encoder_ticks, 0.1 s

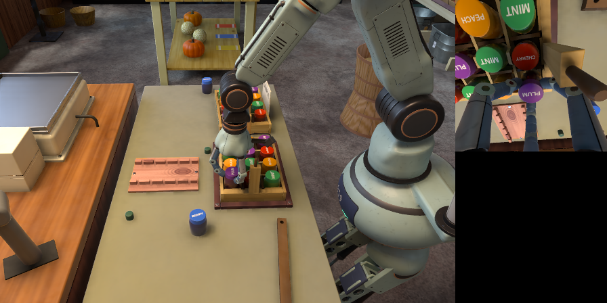R joints 0 17 122 -1 33 -52, 388 -2 77, 1 -1 -100, 61 79 0, 34, tips 0 -25 146, 22 13 146, -22 13 146. Torso joints 268. Base. Camera 436 700 715, -4 -78 -63, -100 4 1
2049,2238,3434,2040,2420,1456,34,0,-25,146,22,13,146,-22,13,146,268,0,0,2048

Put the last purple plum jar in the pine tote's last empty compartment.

2050,2253,3438,2039,2400,1455,19,0,-7,137,0,0,133,1,-1,133,268,0,0,2048
